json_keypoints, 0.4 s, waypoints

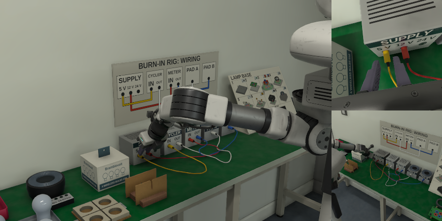R 859 85 72, 62 -5 -79, -9 -100 0, 26. Base. Camera -127 924 637, 68 -67 -29, -70 -72 0
{"arm": {"points": [784.8, 91.3, 166.6, 860.9, 107.9, 72.5, 856.6, 61.8, 72.3]}, "base": [0.0, 0.0, 0.000]}

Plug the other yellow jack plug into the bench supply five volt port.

{"arm": {"points": [725.5, 96.8, 220.7, 803.1, 128.0, 126.8, 796.2, 53.0, 126.3]}, "base": [0.2, 0.0, 0.000]}
